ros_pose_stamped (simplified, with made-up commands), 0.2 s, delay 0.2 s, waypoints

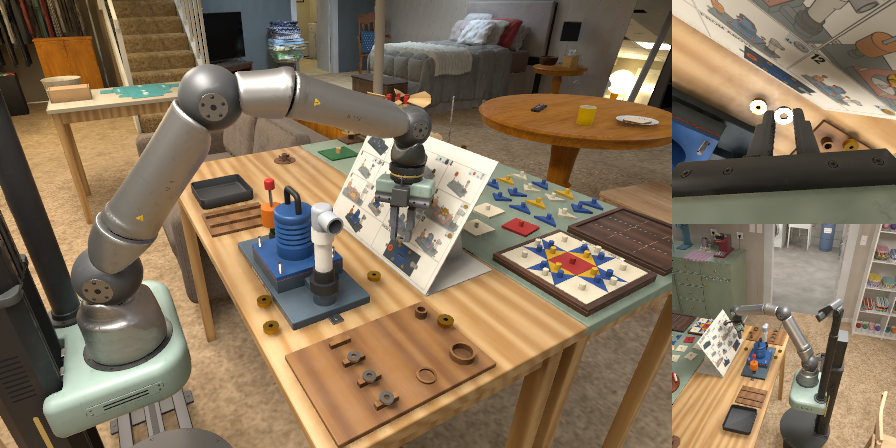R 589 -153 108, -7 -5 -100, 62 -78 0, 20. Base. Camera 105 -767 542, 42 78 -47, 88 -48 -1
pose: {position: {x: 0.5888, y: -0.1528, z: 0.1075}, orientation: {x: 0.943, y: 0.331, z: -0.042, w: 0.014}}
gripper: {position: 0.0198}
base: {forward: 0.0000, left: 0.0000, turn_left: 0.000}

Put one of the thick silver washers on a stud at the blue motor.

pose: {position: {x: 0.5582, y: -0.0575, z: 0.1181}, orientation: {x: 0.933, y: 0.357, z: -0.043, w: 0.016}}
gripper: {position: 0.0166}
base: {forward: 0.0000, left: -0.0001, turn_left: 0.000}
